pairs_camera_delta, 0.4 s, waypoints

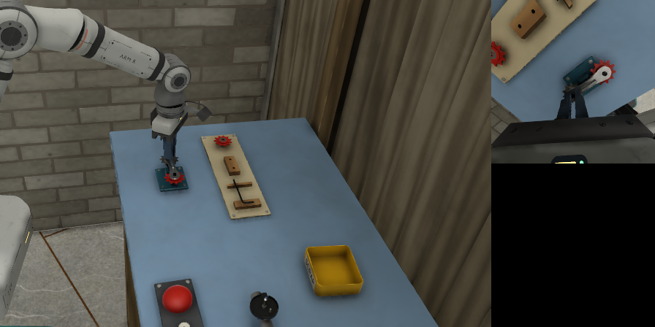R -188 -28 1386, -10 78 62, -29 58 -76, 7. Camera 910, 11 -78 -61

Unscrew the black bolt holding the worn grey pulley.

position x=+0 y=-4 z=-2 rotation rx=+2.4 ry=-17.2 rz=-13.6 grip=+15
